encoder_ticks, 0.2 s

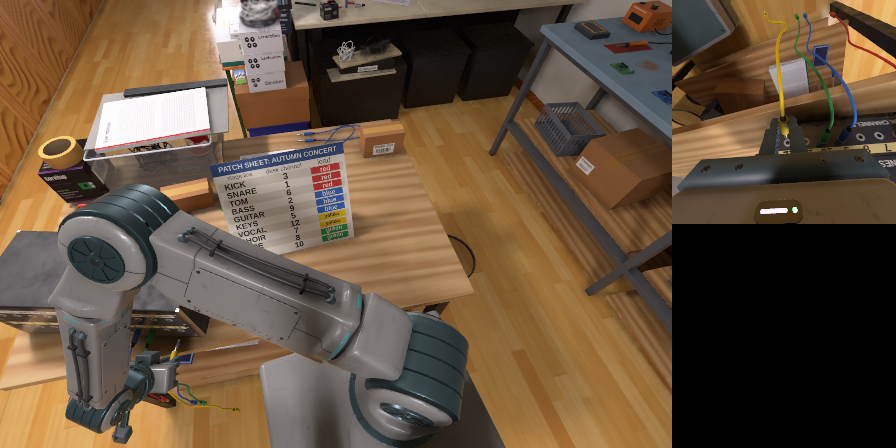R joints -53 63 29 105 -82 55 158, 282 438 813, 46 -14 -88, 31 95 1, 13. Torso joints 607. Base. Head -17 54. Camera -6 129 1609, 56 -17 -81, -29 -96 0
1446,2762,2380,3237,1117,2676,3851,13,607,0,0,2048,1857,2663

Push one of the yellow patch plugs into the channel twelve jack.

1446,2762,2381,3238,1117,2676,3851,0,607,0,0,2048,1857,2663
